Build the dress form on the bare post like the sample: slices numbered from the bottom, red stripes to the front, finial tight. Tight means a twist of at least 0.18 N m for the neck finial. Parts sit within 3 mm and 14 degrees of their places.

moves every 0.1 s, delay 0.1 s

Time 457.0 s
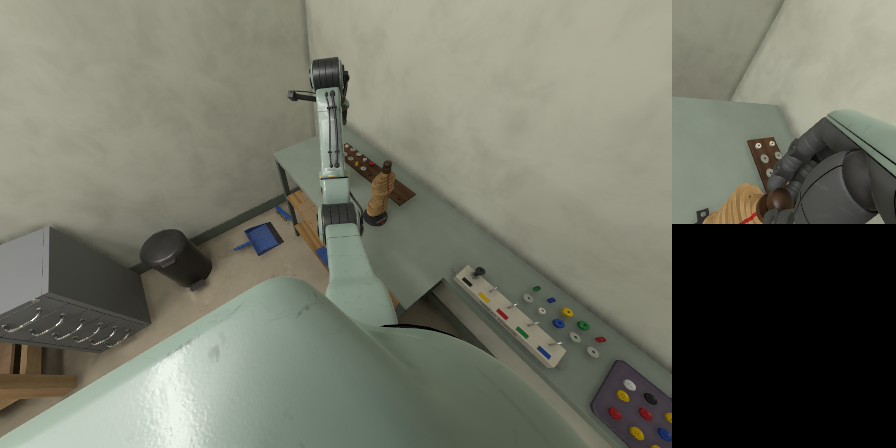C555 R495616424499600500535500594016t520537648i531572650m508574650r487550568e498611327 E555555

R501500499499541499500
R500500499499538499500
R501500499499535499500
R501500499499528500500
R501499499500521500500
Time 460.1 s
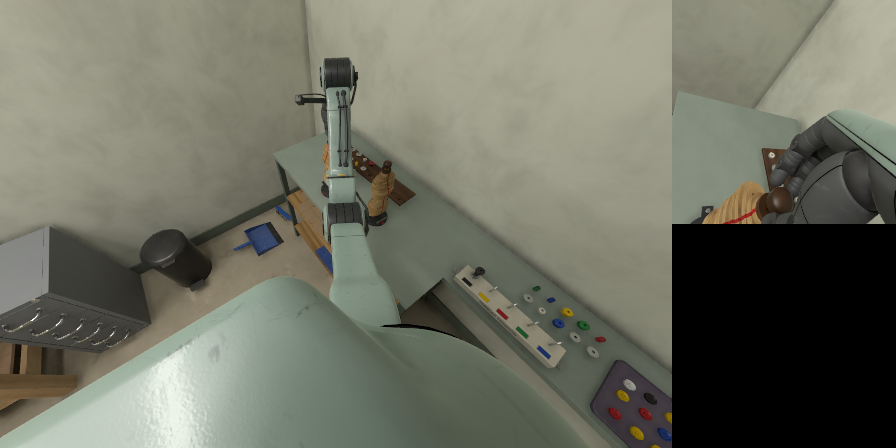C555 R495616424501600500480500598027t520533649i531579650m508579650r487548579e508612328 E555555

R500499500500457501500
R500500500500459502500
R500500500499463502500
R501499500499470501500
R500499500500476501500
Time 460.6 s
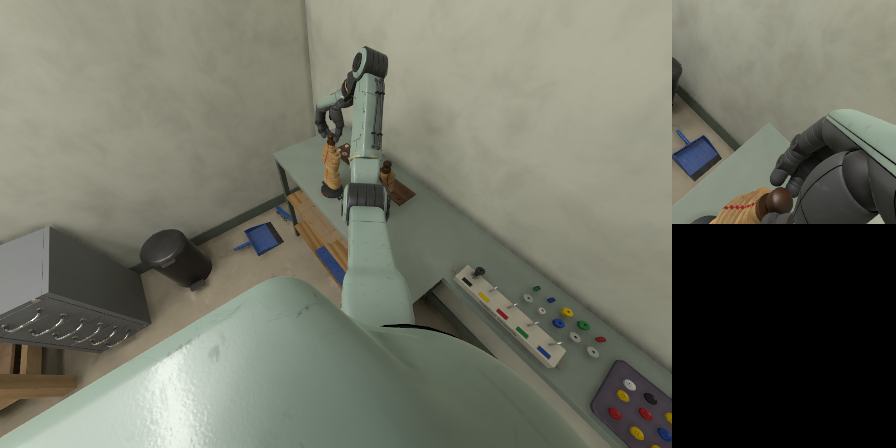C555 R495616424500600500420500560027t520533649i531579650m508579650r487548579e517598333 E555555

R500499499500478501500
R500499499500479500500
R501499500500485500500
R500500500
R500500500500499500500
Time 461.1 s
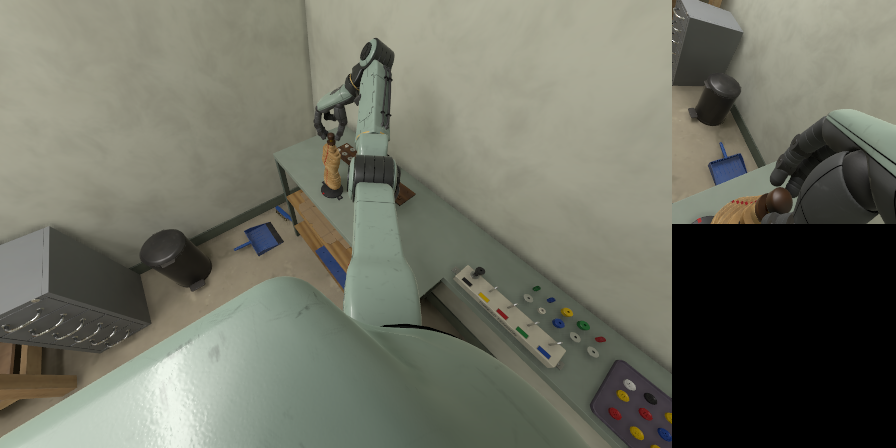C555 R495616424500600500406500533027t520533649i531579650m508579650r487548579e520586337 E555555

hold
R499499500t500501500i500501500
Rt500504500i500497500m500496500
R500500500500499500500t500505500i500496500m500495500
Rt499500500m500495500
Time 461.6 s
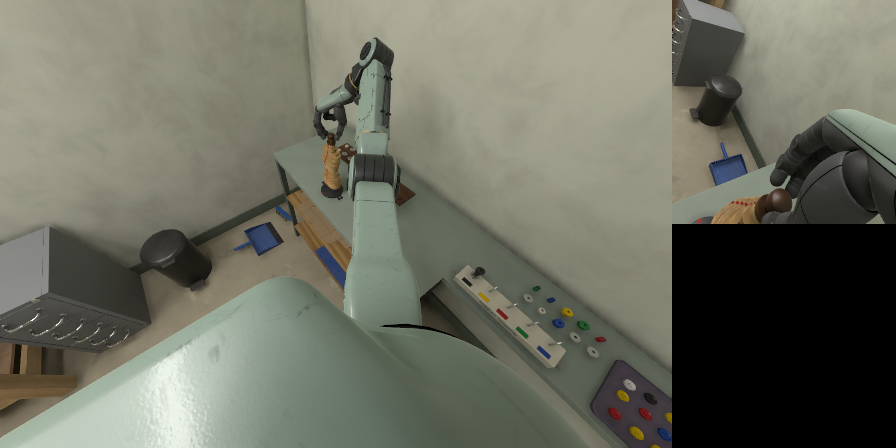C555 R495616424500600500405500533022t520535649i531577650m508576650r487548579e519585337 E555555

Ri500496500m500495500
R499500500500501500500i500496501m500499500
Ri500496500
R500500499500506500500i500494500
R501500499500515500500t500502499i499498499m500499499
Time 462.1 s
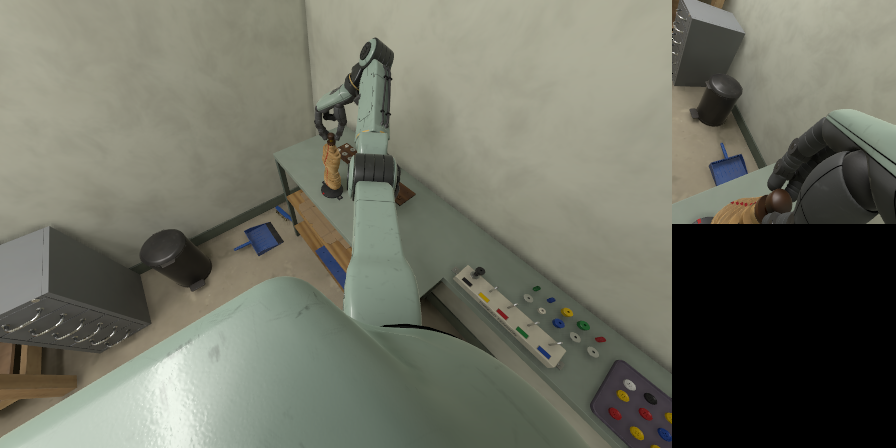C555 R495616424500600500407500536021t519533649i531572650m508574650r487548579e519587337 E555555

R501500499500521500500t501510498i499495498m500495498r500501499
R501500500500523500500t502517496i498493497m500492497r500500497
R501500500500524500500t502520495i498490497m499490496r500500496
R501500500500530500500
R501500500500537500500i498490497m499490496r500500497
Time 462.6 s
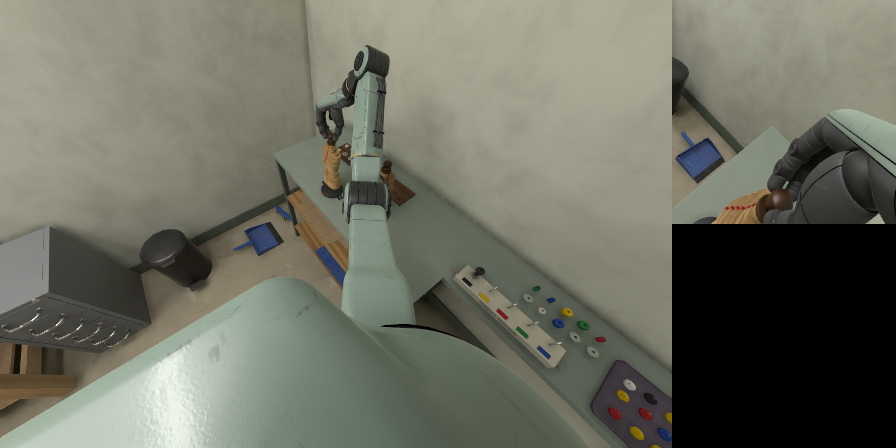C555 R495616424500600500433500575016t519537648i531572650m508573650r487548575e516604332 E555555

R501500500500541500500i498489496r500500497
R501500500500543500500r500500497
R501500500500544499500r500501497
R501500500499545499500r500501497
R501500500499546500500
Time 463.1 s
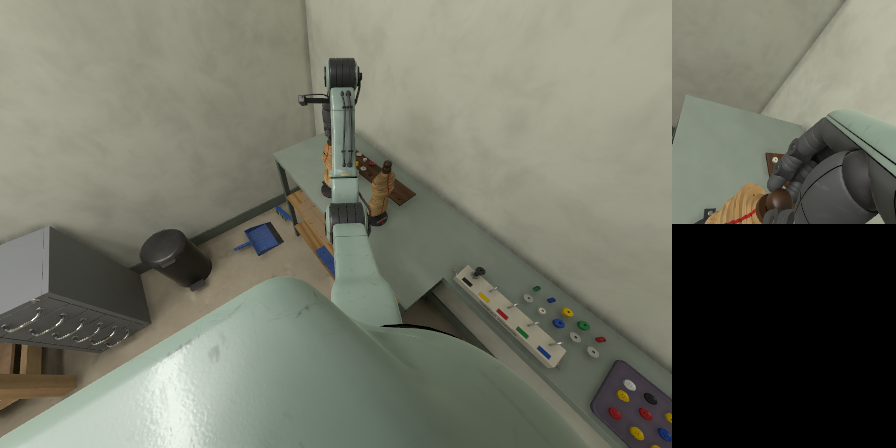C555 R495616424499600500509500600016t519537649i531571650m507573650r487549571e504613327 E555555

R501500500500545499500r499501497
R501500499500544499500
R501500499500542499500
R500500499499538499500r500502499
R500500499499535499500
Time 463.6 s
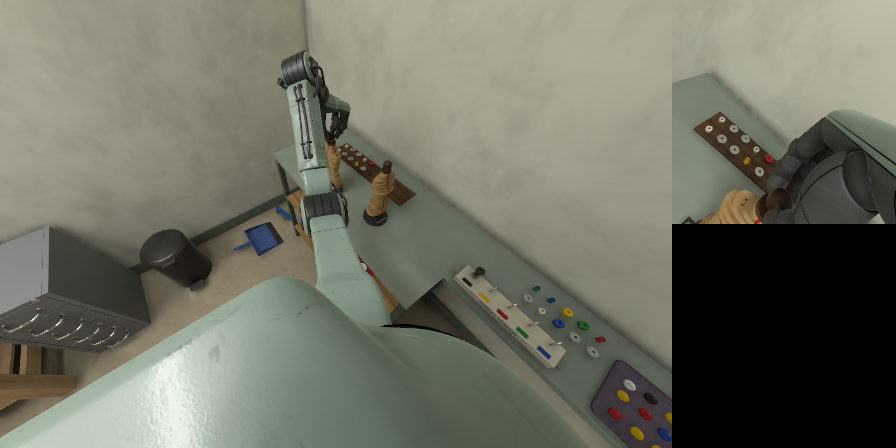C555 R495616424499600500579501562016t520537649i531571650m507573650r486551568e491603330 E555555

R500500499500528499500
R500500499500521499500
R500500499500517500500
R500500499499516500500
R500500499499517500500
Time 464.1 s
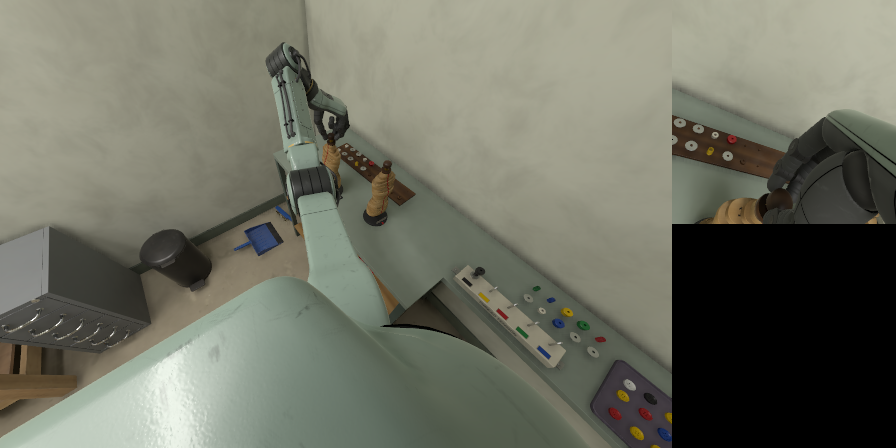C555 R495616424500600500597500524016t520537649i531571650m507573650r486552567e487588334 E555555

R500500499500515500500
R500500499500509501500
Rt500518495
hold
hold
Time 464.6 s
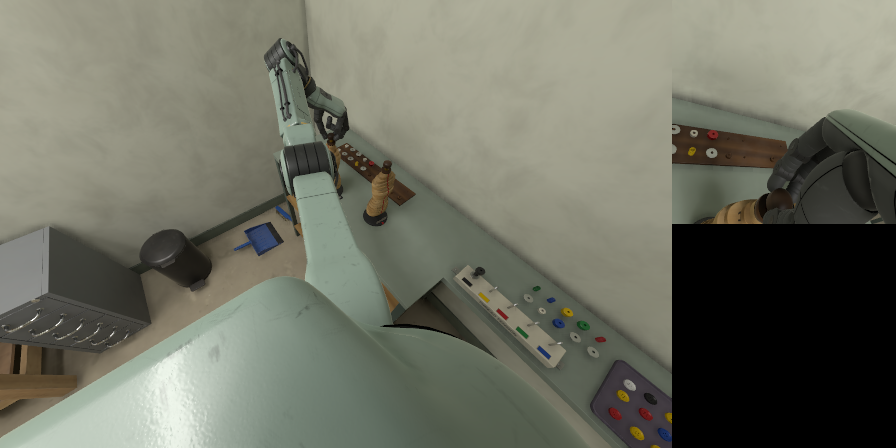C555 R495616424500600500600500509016t519537649i531571650m507573650r486552567e486578335 E555555

Rt500513497i498493498m500494498
R500500499500498500500t500504499i500498499m500498499
R499500499500491500500t500499500i500501500m500501500
R499501499499485500500
R501501500500483500500t500499500
R501500500500482500500t500499500i500500499m500501500
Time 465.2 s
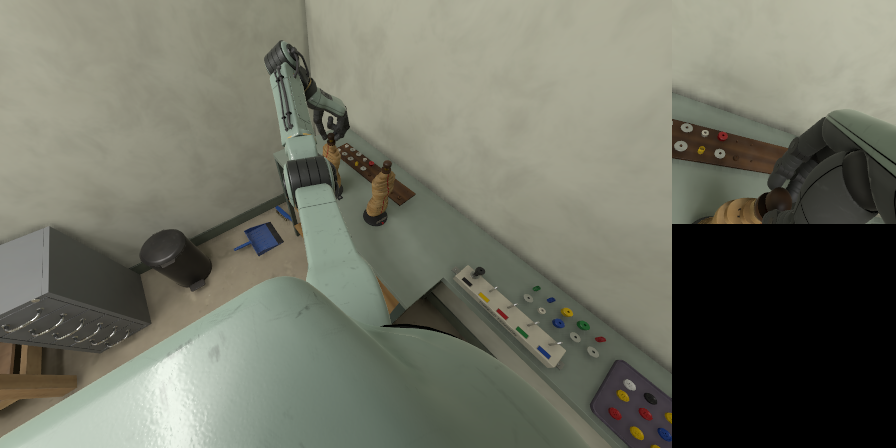C555 R495616424500600500596500527020t520535649i531574650m507574650r486552567e487589334 E555555

R500501500500482500500t500497500i500503500m500504500
R499500500500480501500t499496500i500504500m500505500
R500500500500473501500m500503500r500500501
R501500500500467500500t500500499i500503500r500498505
R501501499500463500500t500502500i499502500r500499506
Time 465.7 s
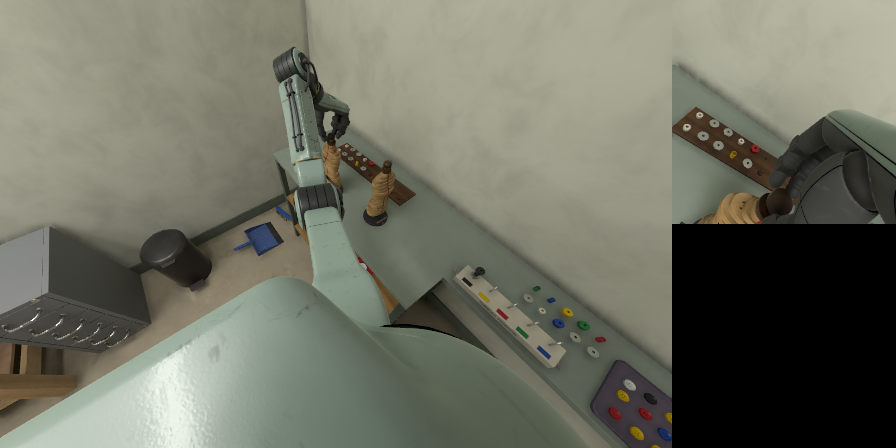C555 R495616424500600500574500568028t519531649i531578650m507579650r486551569e491605329 E555555

R501500499500459500500m501501500r500499506
R501500500500457500500r500499506
R501499500500455501500r500499505
R500500500500454501500r500498504
R500500500500455501500r500499503
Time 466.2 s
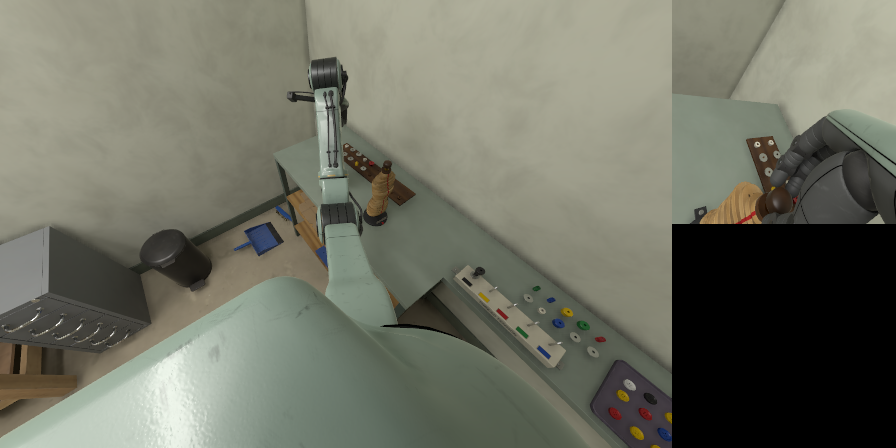C555 R495616424501600500500500600027t519533649i530579650m508580650r486549578e505613327 E555555

R501500500500456501500
R501499500500457502500
R501499500499458502500
R501500500499461501500
R500500500500469501500
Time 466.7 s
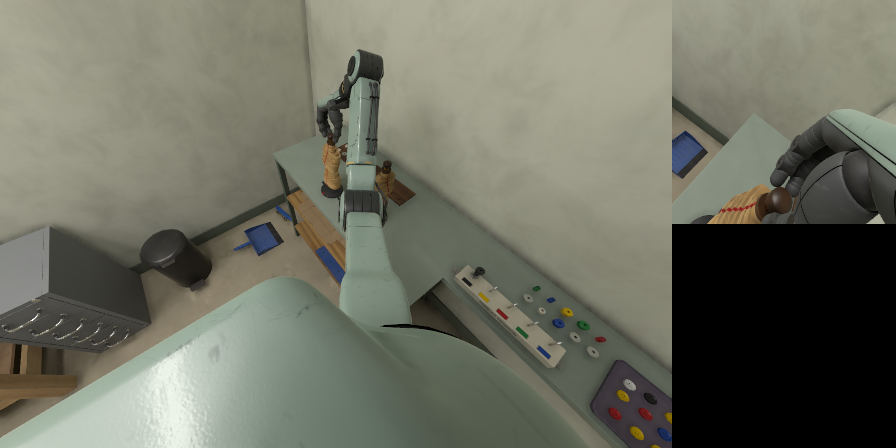C555 R495616424501600500428500570027t519533649i530579650m508580650r486548580e516602332 E555555

R499499500500476501500
R500499500499478501500
R501499500499479500500
R501499500500483500500
hold
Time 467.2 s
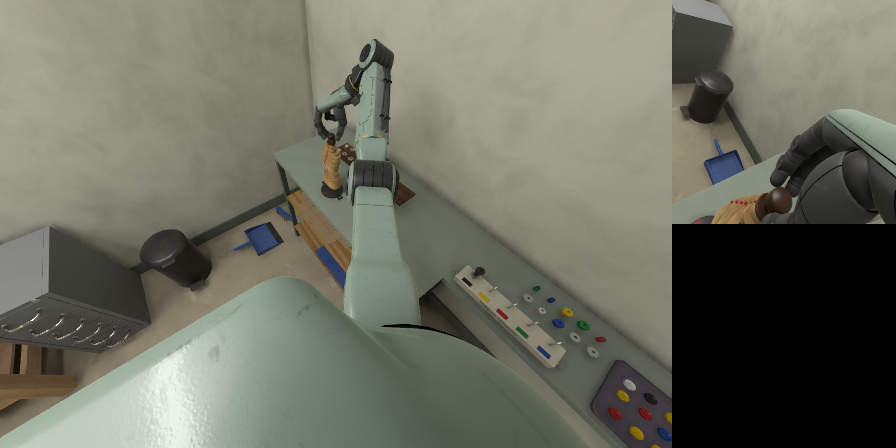C555 R496616424500600500406500535027t519533649i530579650m508580650r486548580e519586337 E555555

R499500499
R500500499500500500500
R499500500
hold
hold
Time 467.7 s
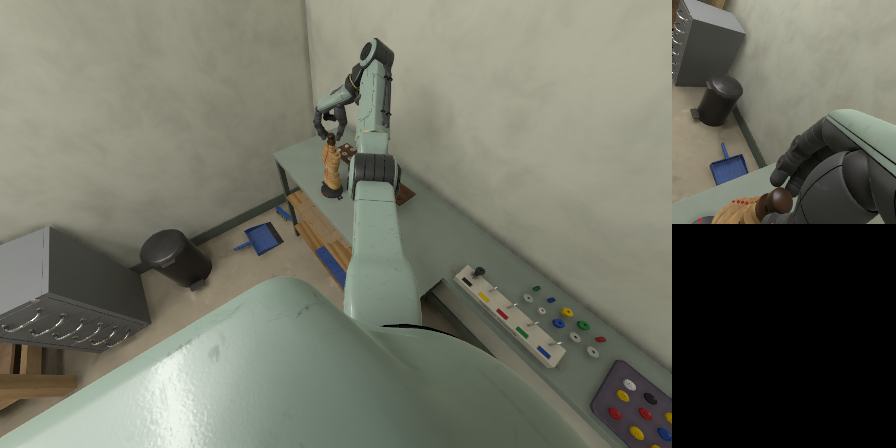C555 R495616424500600500406500533027t519533649i530579650m508580650r486548580e519585337 E555555

Rt500504500i500496500m500497500
Rt500506500i500494500m500495500
Rt500503500i500494500m500495500
Rt500500499i500494500m500495500
Ri500499499m500498500
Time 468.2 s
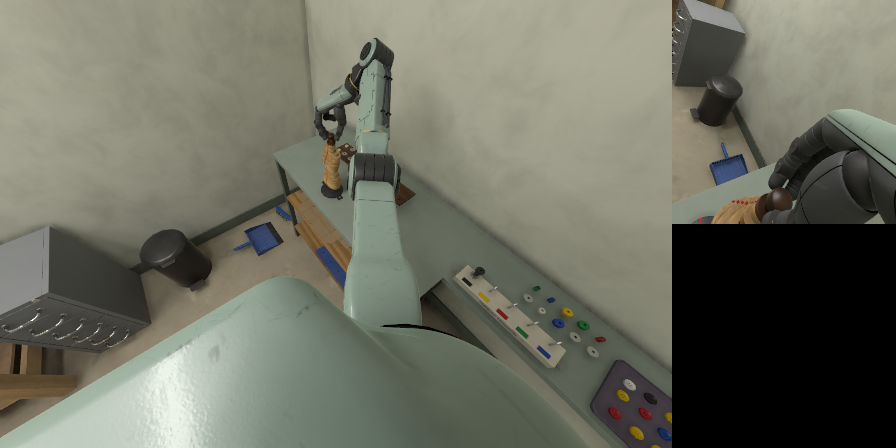C555 R495616424500600500406500533021t519534649i531574651m508575650r486548580e519585337 E555555

R500500500500502500500t501510498i500496499m500498499r500500499
R501500500500509500500t502519496i499494498m499495498r500500496
R501499499500518500500t502524493i499491497m499493496
R500500499500522500500t502521494r500500496
R499500500500523500500t503520494i498489496m500491496r500500497
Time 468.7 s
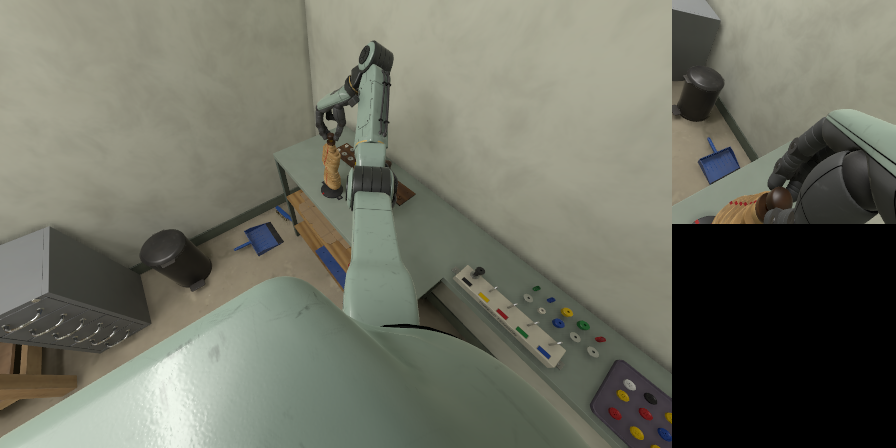C555 R495616424500600500416500554016t518538649i532573650m508574649r486549576e518596334 E555555

R499499500500526500500r500500497
R499500500500533500500r500501497
R499500500500539500500r500501497
R499500500500542499500
R499500501500544499500t505520494r500501497
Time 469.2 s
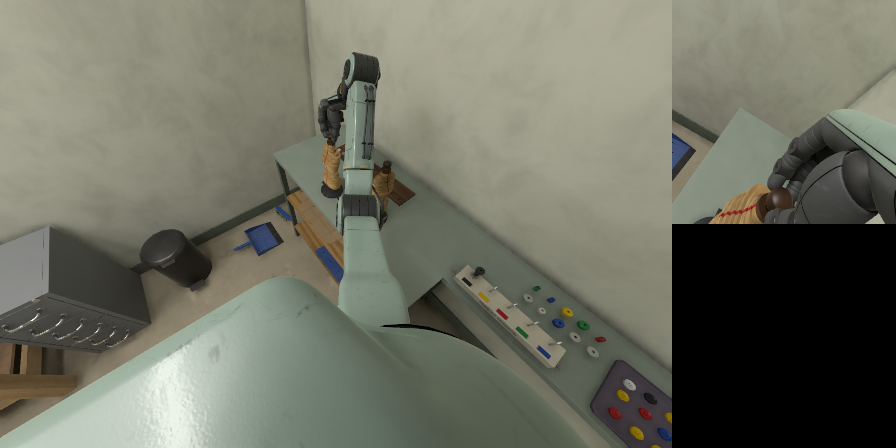C555 R495616424499600500465500594016t518537649i532573650m508573649r486550571e511611329 E555555

R499500501500545499500
R500500500500546499500
R500500500500546499500r500501498
R500500501500545499500
R500499501500543499500
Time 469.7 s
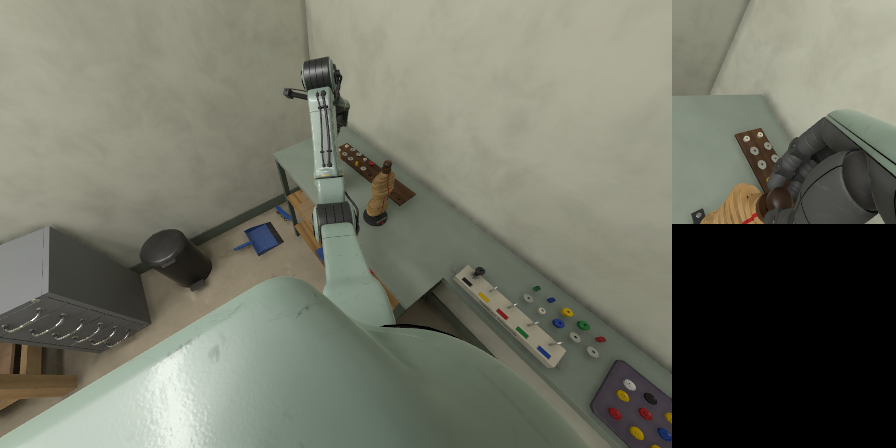C555 R495616424499600500548500587016t518537649i532573650m508573649r486551568e497611327 E555555

R500499500499540499500
R500499501499538499500
R500499500500533499500
R501499500500525499500
R501499500499520499500
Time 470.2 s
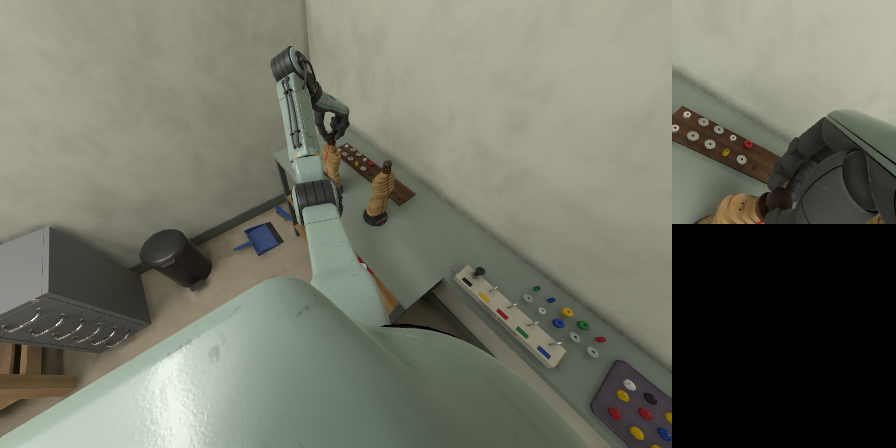C555 R495616424499600500591500541016t518537649i531572650m508573649r486551567e488596332 E555555

R501499500499518500500t507521494
R501499500500517500500
R501499500500517500500
R501499500500513500500
R501499500500506500500
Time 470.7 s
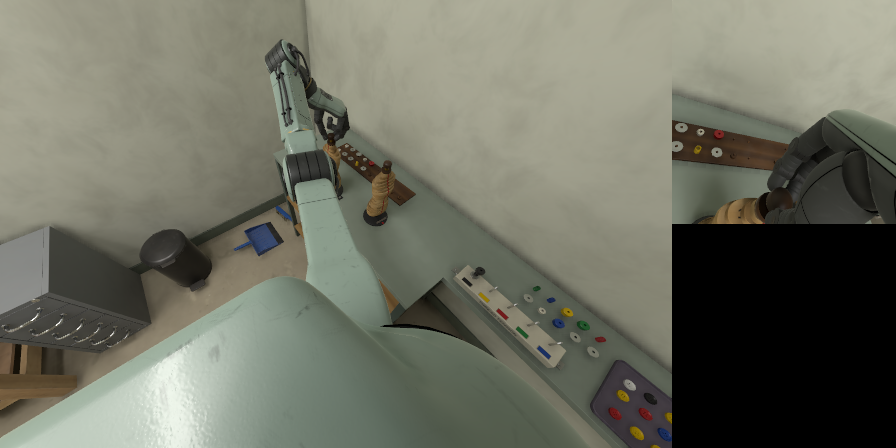C555 R495616424500600500599500511016t517537649i532572650m508573649r486551567e486580335 E555555

hold
hold
Rt507516496i498492498m500494498
R501500500500499500500t502505499i499497499m500498499
R501500500500493500500t500499500i500501500m500501500
R500500500500486500500
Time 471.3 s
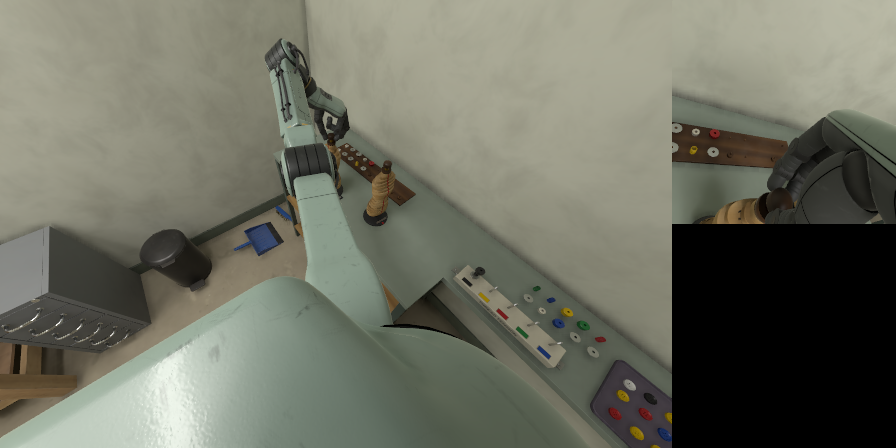C555 R495616424500600500599500512018t517536649i532572650m508574650r486551567e487582335 E555555

R500500499500483500500i500501500m500501500
R499500499500483500500t500500499i500501500m500501500
R500500499500483500500t500498500i500503500m500503500
R500500500500481500500t500496500i500505500m500505500
R500501500500474500500t500497500m500503500
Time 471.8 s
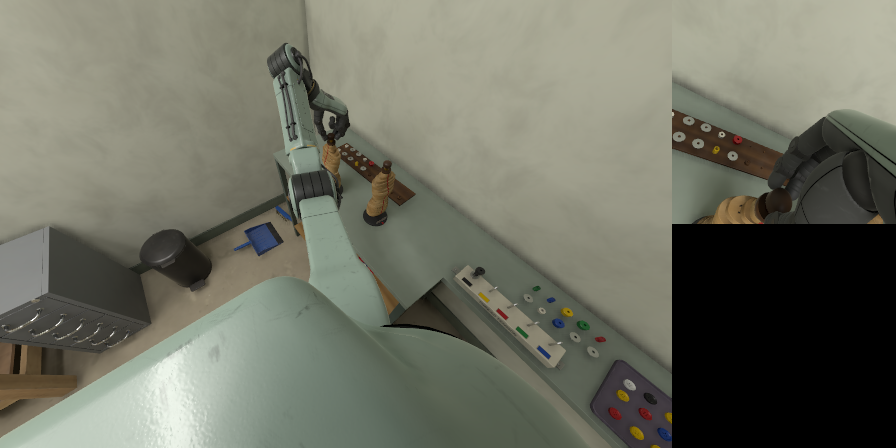C555 R495616424500600500590500543023t517534649i532576650m508577650r486551567e489598331 E555555

R500501500500467500500t501499500r500498505
R500500499501467500500t502501500i499501500r500499506
R501499499501480500500i499500500r500500508
Rr500499507
hold
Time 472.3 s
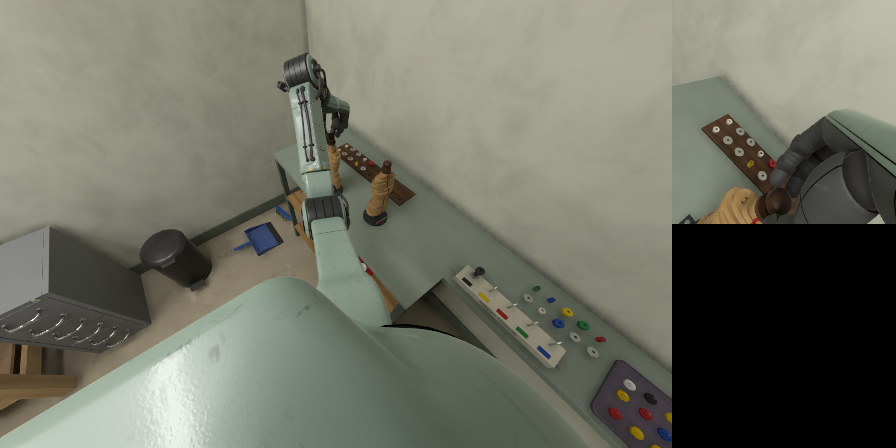C555 R495616424500600501561499579027t519533649i531579650m508579650r486550575e493609328 E555555

Rr500499503
R500500500t501503500i500498500m500498500r500499502
R501500500t501506500i500495500m500495500
Ri500495500r500500501
Rt500500499i500495500m500495500
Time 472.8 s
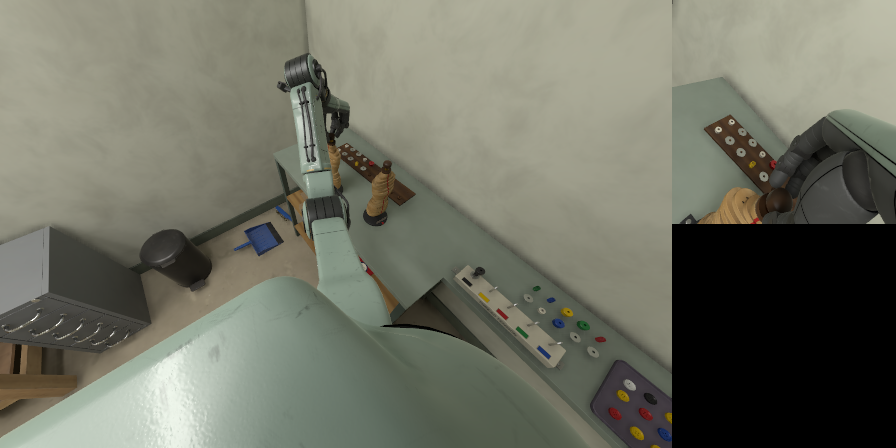C555 R495616424500600500561500579021t519535649i531576650m508576650r486548580e494608328 E555555

Rt500499500i500494500m500499500
Rt501510498i499496499m500497499r500500499
Rt502523493i498492496m499492496r500500497
Rt503532489i498489495m499488494r500500496
R501500500500503500500t502524492i498490496m499491496r500500496
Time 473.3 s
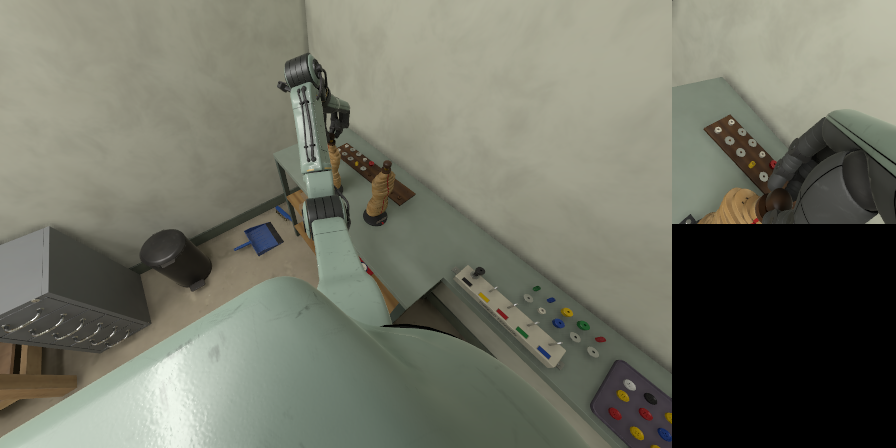C555 R495616424500600500561500579017t519537648i531573650m508574649r486548578e494609328 E555555

R501499500500517500500m500491496r500500497
R501499500500531500500t503526491i498488496m500489496r500500497
R501499500500534500500t505530489i498486495m500487495r500501497
R502499500500527500500t508532488i498486495m499485494r500501497
R502499499500521500500r500501497
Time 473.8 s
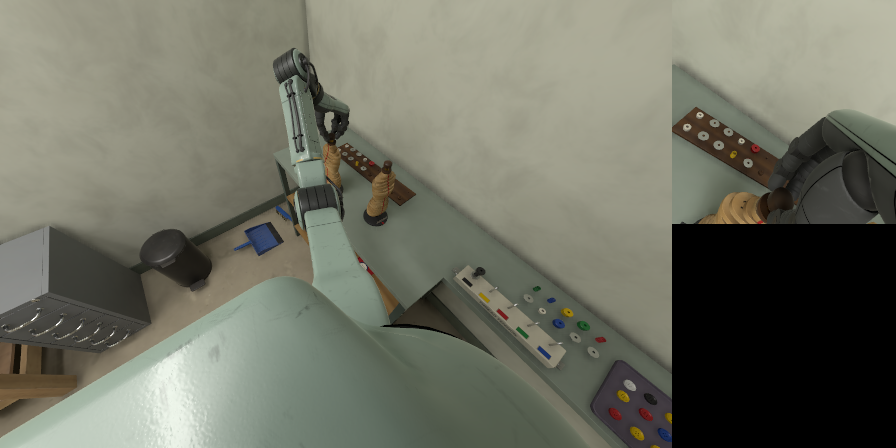C555 R495616424499600500588500547015t515538648i531571649m509574649r486549573e489597331 E555555

R501499499500518500500r500501497
R501499499499518500500t511532487m499485493r500501497
R502499499499518500500
R502499499500516500500t513531488i496488495r500501498
R502499499500510500500
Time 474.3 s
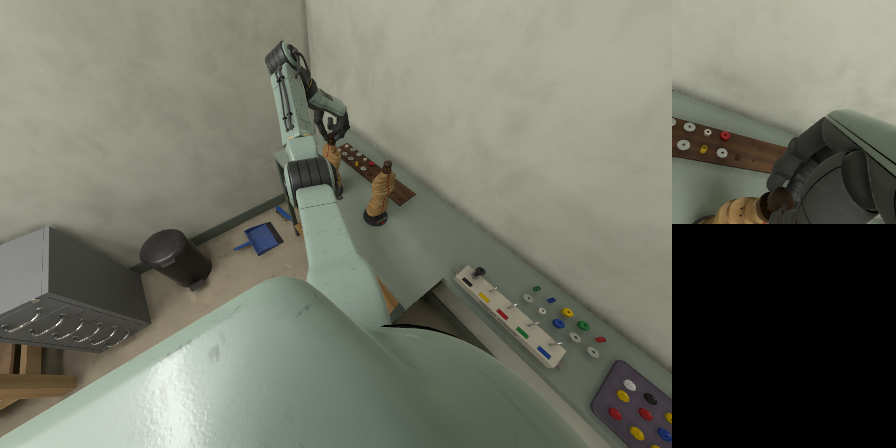C555 R495616424500600500599500515014t514539648i532571649m508574649r486551568e486581335 E555555

R502499499500504500500
Rt515532488i496487495
hold
Rt512524492i498490496m499488495
Rt504509498i499496499m500496499
R502499499500499501500t499500500i501500500m500501500
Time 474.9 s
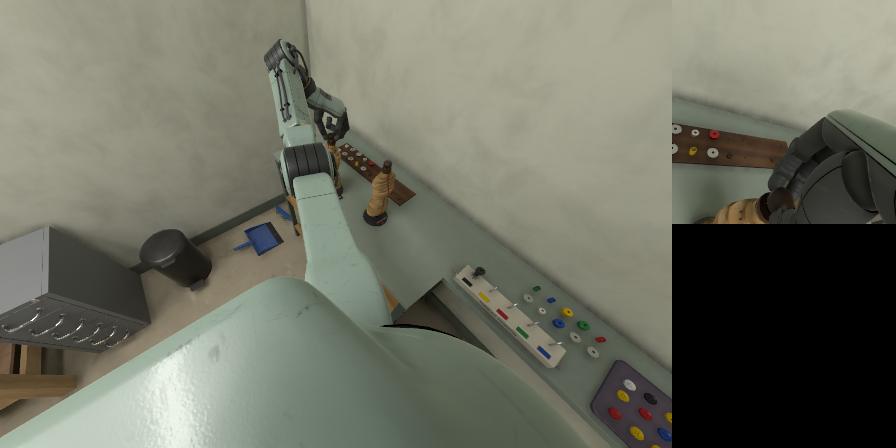C555 R495616424500600500600500510015t514538648i531572649m508574649r486551567e486579335 E555555

R501500499500492501500t500499500i500501500
R500500500500486500500m500501500
R500500500500483500500t500500499i500501500m500502500
R500500499500482500500t500499499i500503500m500503500
R500500499500482500500t500497499i500505500m500504500
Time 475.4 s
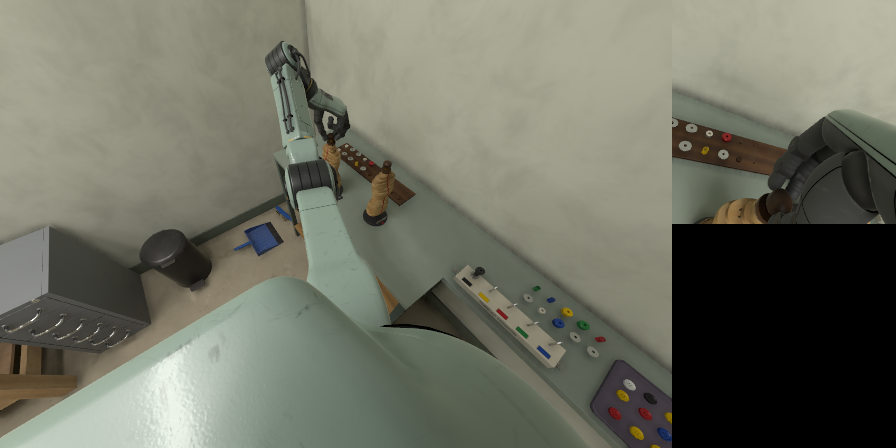C555 R495616424500600500595500531020t513535648i532574649m508576649r486551567e488593333 E555555

R500500500500482500500i500503500m500502500
R500500500500475500500t502498500r500499504
R500500500500467500500t504499501i499501500r500497507
R500500499500467500500t504500501r500497508
R501500499500479500500t504501501r500499507
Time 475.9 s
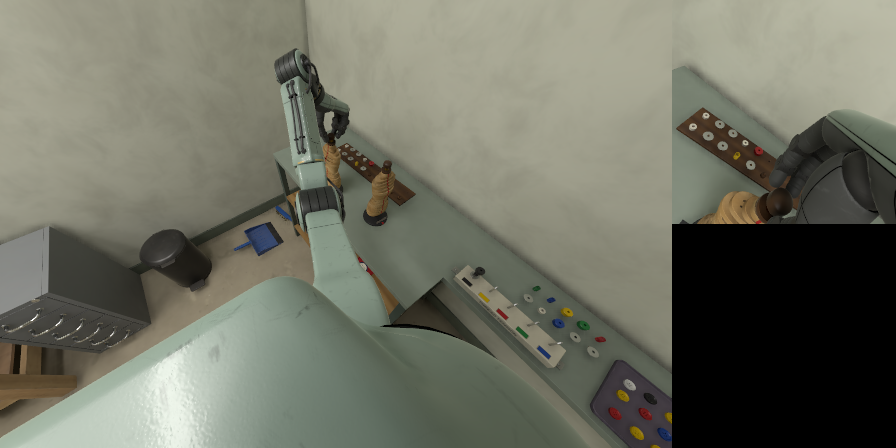C555 R495616424500600500570500572027t516532648i531578649m508579649r486549573e493607328 E555555

R500500500r500500505
hold
Rr500500502
Rt500502500m500499500
Rt500505500i500497500m500496500
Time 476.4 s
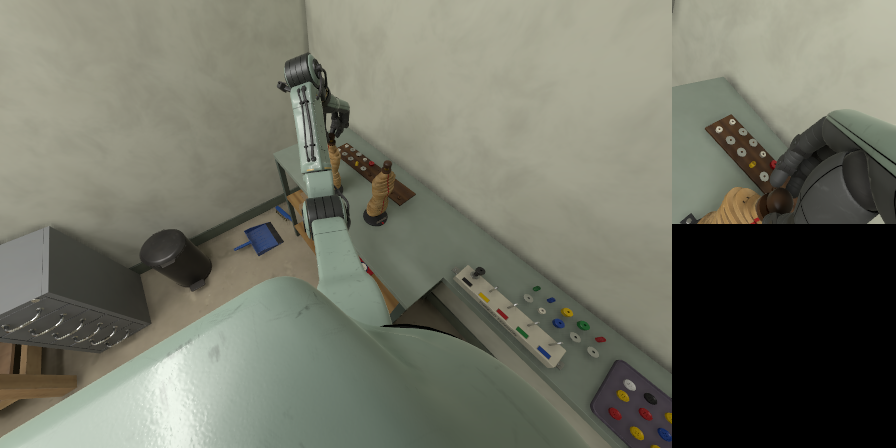C555 R495616424500600500561500579026t519533649i531578649m508579649r486548579e494608328 E555555

R501500500
R501500500t501500500i500497500m500496500
Ri500497500m500496500
Rt500499500i500497501m500501500
Ri500496501m500501500
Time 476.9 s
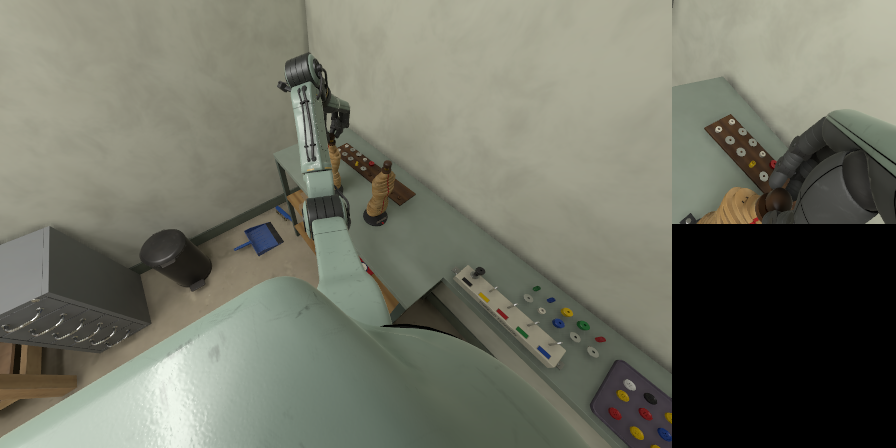C555 R495616424500600500561500579021t520534649i531574650m508574650r486548580e494608328 E555555

Rt500503500i500501500m500499500
R500500500500504500500t501515496i499495498m500493498r500500498
R500500500500517500500t502520494i498492496m500490496r500500496
R500500500500530500500t502517495i499493497m500492497
R500499500500534500500t503520494i498492497m499491497r500500496
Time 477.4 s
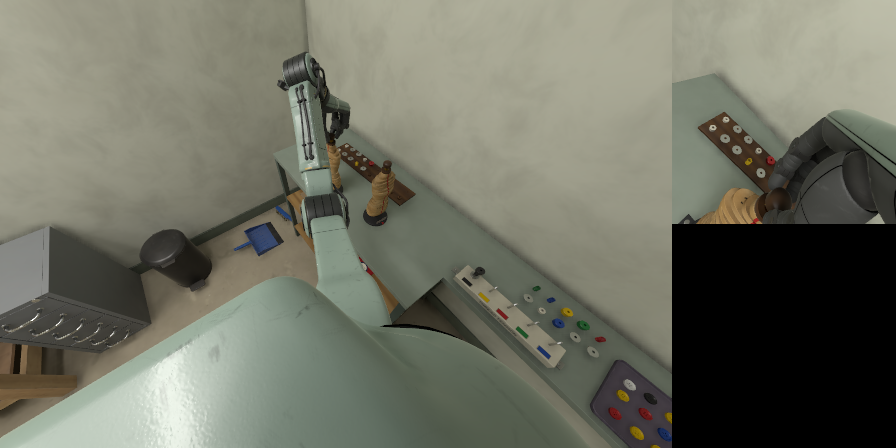C555 R495616424500600500574500568017t518537648i531573649m508573649r486548577e491603330 E555555

R501499500500528499500t506523493i498491497m499489496r500500497
R500499500500520499500t509526491i498489496m499487494r500500497
R500499500500517500500t511530489i498488496m500487494r500501497
R500499500500518501500t512531488i497487495m500486493r500501497
R500499500500518500500t513531488m499486493r500501497
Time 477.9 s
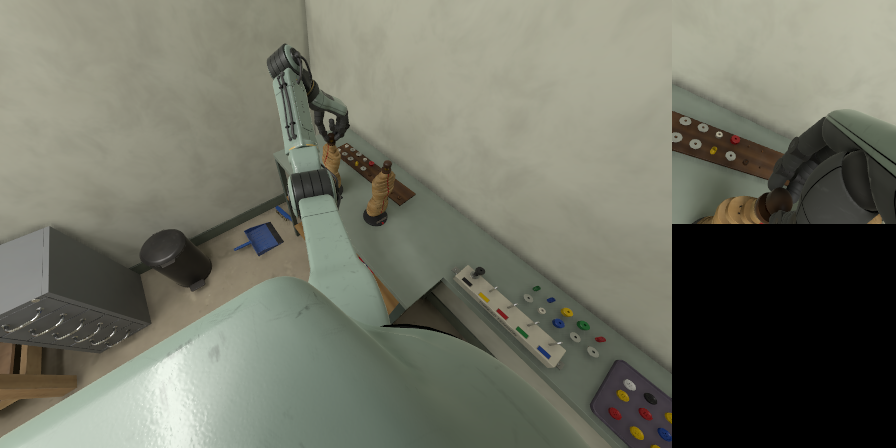C555 R495616424500600500596500528014t513538648i531571649m508572649r486549572e487588334 E555555

R500499500500516500500t515530489r500501497
R499499500500510500500t516530488
hold
Rt518530489i497486495r500502499
hold
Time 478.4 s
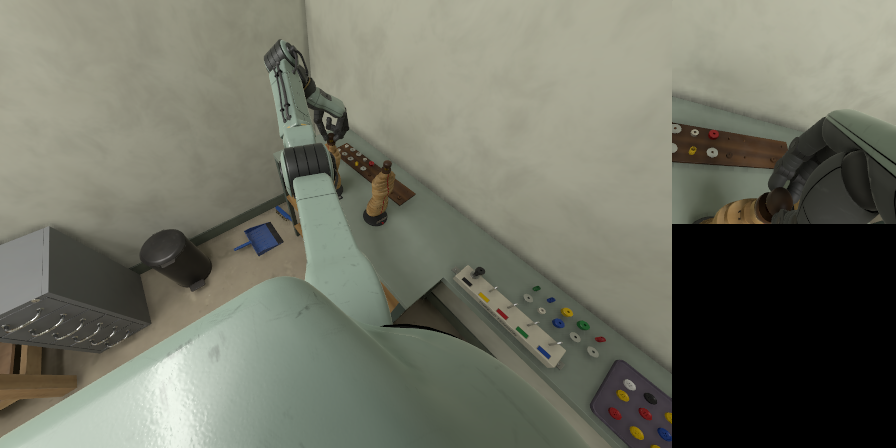C555 R495616424500600500599500510013t512539647i531572649m507572649r486551568e486579335 E555555

Rt514522493i498489496m500489495r500501500
Rt505508499i499496499m500496499r500499500
R500499500500499501500t499500500i500501500m500501500r500498501
R500500500500493501500t500500499
R500500500500486500500t501500499
R500500500500483500500t501500500i500501500m500501500
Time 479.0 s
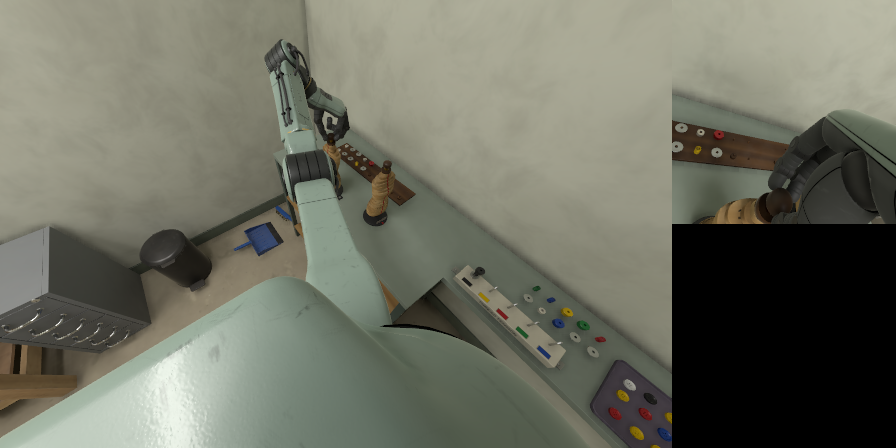C555 R495616424500600500598500521018t511537647i531574649m507574649r486550568e487586334 E555555

R500500500500483500500t501498500i500503500m500503500
R500500499500483500500t500497500i500504500m500504500
R500501499500482500500t500497500i500502500
R501501500500475500500t503498500r500499503
R501500500500467500500t505499501i499501500m501501500r500499506
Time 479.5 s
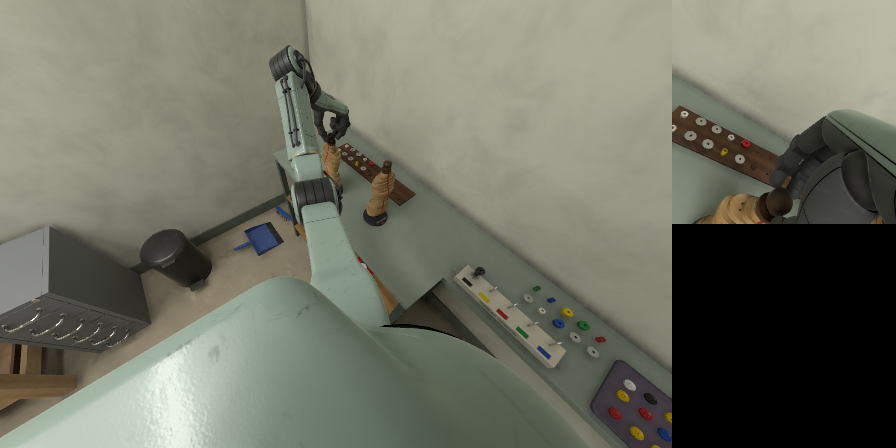C555 R495616424500600500583500556025t512533647i531577649m507578649r486550569e490601330 E555555

R501500499500466500500t506500501r500499507
R501500499500480500500r500499507
Rt503500501i500501501r500500505
R500500500500499500500
R500500500
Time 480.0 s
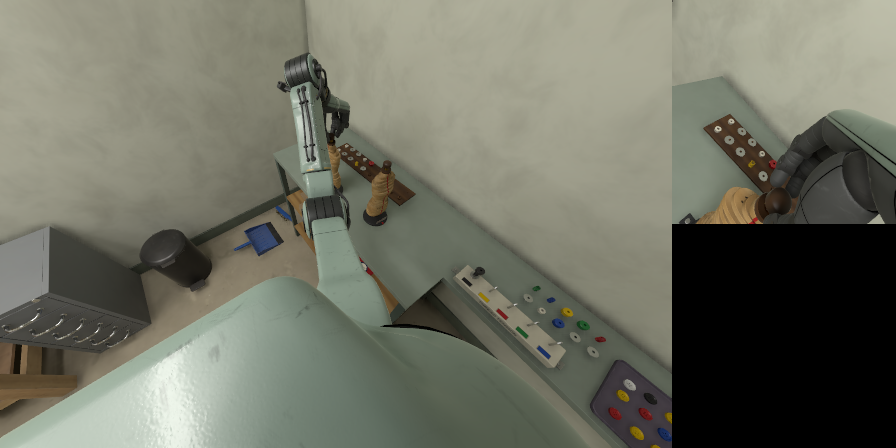C555 R495616424500600500561500579027t519533649i531579650m508579649r486549579e494608328 E555555

Rr500500501
Rt501503500i500497500m500499501
Rt501506500i500494500m500496501
Rt500506500i500494500m500495500
Rt500501500i500494500m500494500
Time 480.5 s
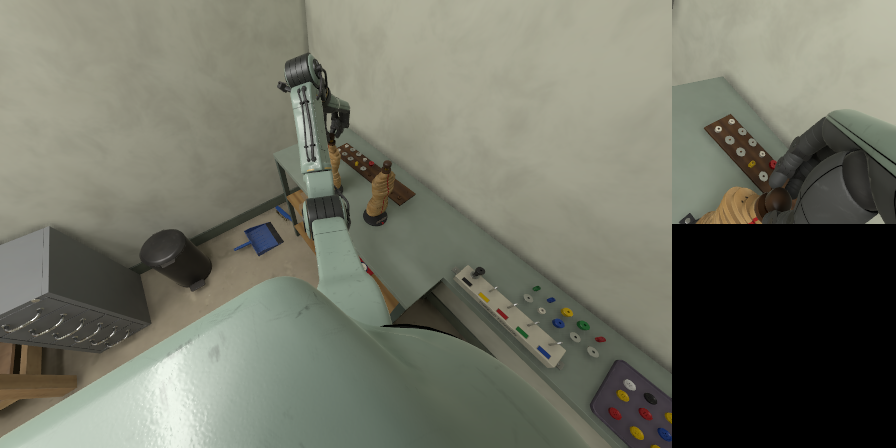C555 R495616424500600500561500579020t519536649i531575651m508575650r486549580e494608328 E555555

Ri500499499m500494499
Rt501511497i499494498m500496498r500500499
Rt502524492i498489496m499492495r500500497
R499500500t504532488i498486495m499489494r500500496
R499500500500504500500t503526492i498488496m500491496
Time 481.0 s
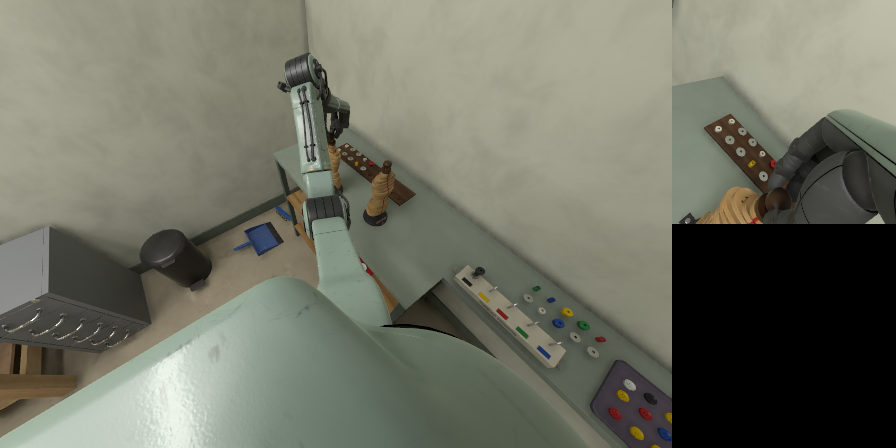C555 R495616424500600500561500579016t519537649i531573650m508572649r486549577e494608328 E555555

R500499500500517501500t503526491i498487496m500491496r500500497
R500500501500531501500t504529489i497485495m500489495r500500497
R500500500500534499500t505530489m499488495r500500497
R501499499500527499500t509530489m499487494r500501497
R502499499500521500500t512533488i497486495m499484494r500501497
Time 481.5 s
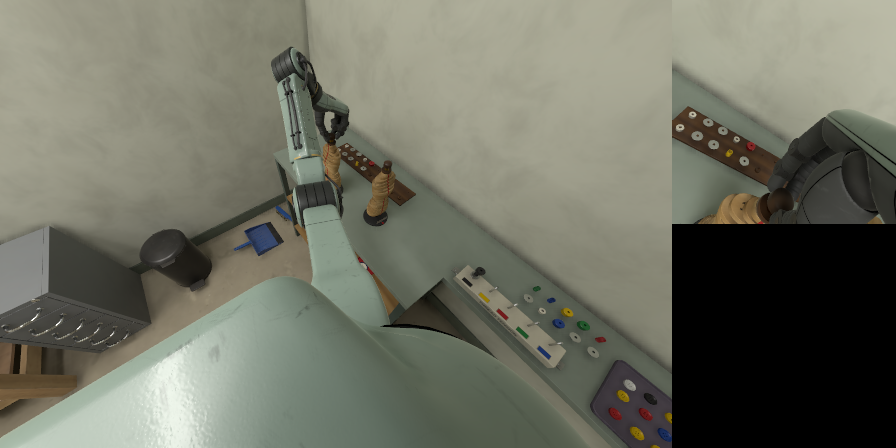C555 R495616424500600500590500544015t511539648i531570649m508574649r486549572e489597331 E555555

R502499498500518500500t515533488m499484493r500501497
R501499498500518500500t516533487m499484493r500501497
R501499499499518500500t517533487
R501499499499517500500
R501499499500511501500t519533487r500501499
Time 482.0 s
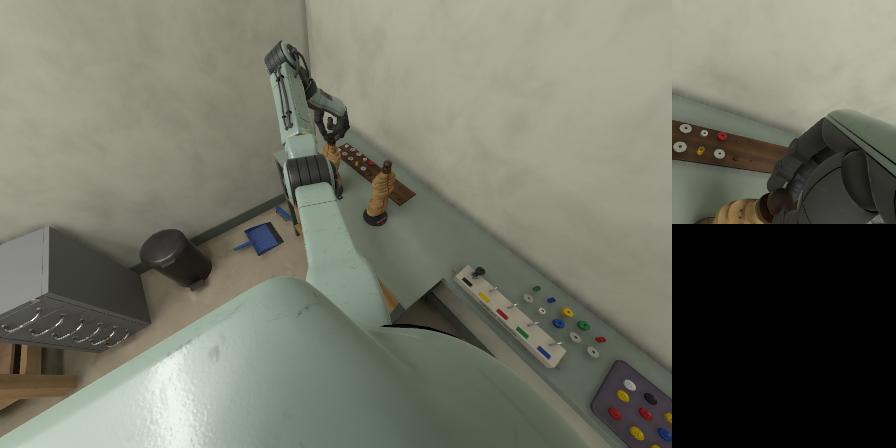C555 R495616424501600500599499513013t510539648i531570650m509574650r486551568e486581335 E555555

R501499498500504501500
Rt521533487i497486494
hold
Rt515526492i497489496m499488495
Rt505509498i498496499m500496498
R500499500t499500500i499500500m500501500
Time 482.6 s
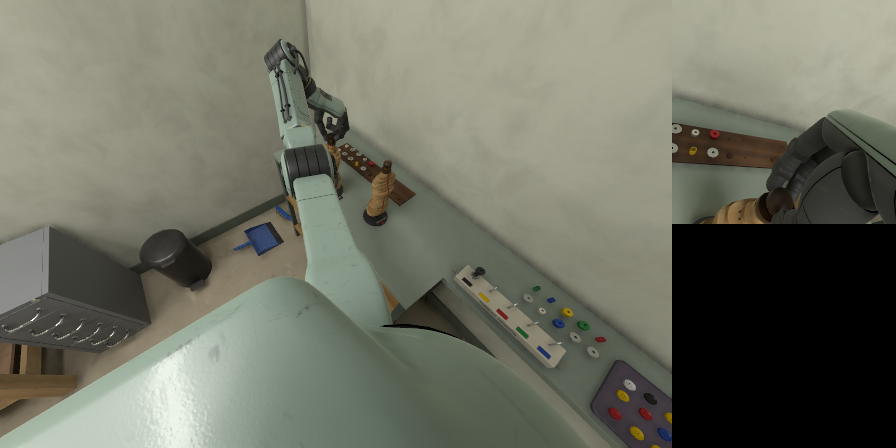C555 R495616424500600500599500510014t511539648i532570649m508574649r486551568e486579335 E555555

Rt500499500i499501500
R500498499m500501500
R500492499t501500500i500501500m500501500
R500484499t501498500i500502500m500503500
R500476499t504493500i500507500m500506500r500499503
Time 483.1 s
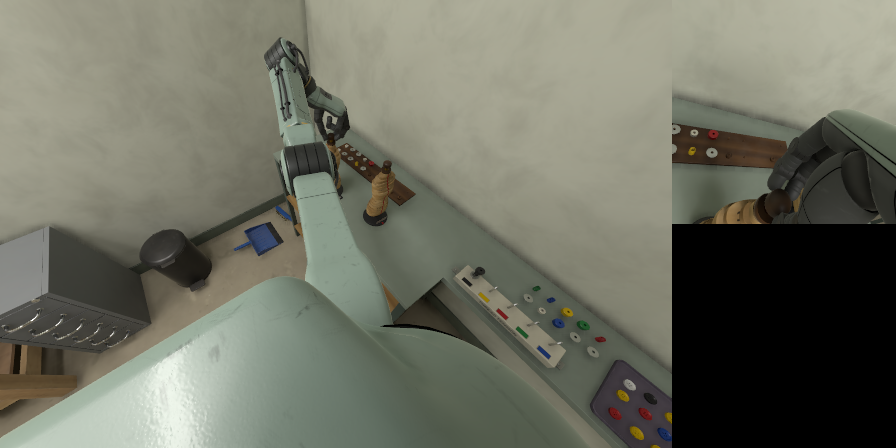C555 R495614424500600500600500509018t510537648i532573650m509576650r486551568e486576336 E555555

R500472500t506491500i500510500m500509500r500497507
R500474500t507490501i499511500m500511500r500497508
R500480499t505490501i499511500m500511500r500499507
R500489500t503490500i499511500m500511500r500500505
Rt502491500i500509500m500509500
